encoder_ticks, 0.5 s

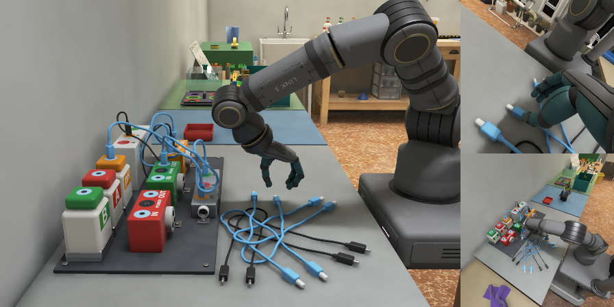R joints -51 43 -52 97 -164 -93 -6, 378 19 55, 1 -26 -96, -100 -5 0, 29, tips 13 19 104, 18 60 105, 4 60 105. Torso joints 518. Base. Camera 476 863 415, 0 -94 -33, -100 0 0
1471,2533,1461,3153,182,989,1978,29,13,19,104,18,60,105,4,60,105,518,0,0,2048

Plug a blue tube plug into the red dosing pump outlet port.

1431,2610,1435,3158,231,1025,1962,29,13,19,104,18,60,105,4,60,105,519,0,0,2048
